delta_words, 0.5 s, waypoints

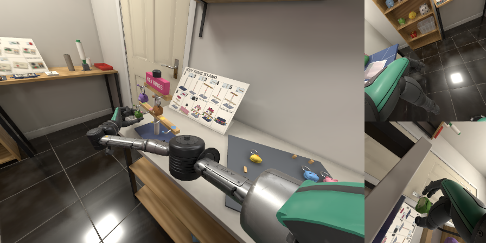R -189 350 530, 73 3 68, -68 -1 74, 57, tips 15 10 124, 24 82 125, 6 83 125, -10 40 63, -21 39 57. L -475 101 -198, 9 98 18, 91 -1 -42, 96, tips 15 12 123, 21 -106 124, 4 -106 125, -13 -107 122, -28 -104 102. Base. Head -31 23. Camera 1219, 7 56 83, 99 -12 0

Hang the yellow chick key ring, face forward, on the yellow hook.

R left 22 up 2 near 21 tipnear 1 ccw 2 open 1t500500500i500500500m500500500r500500502l500500502 L right 0 B500500500
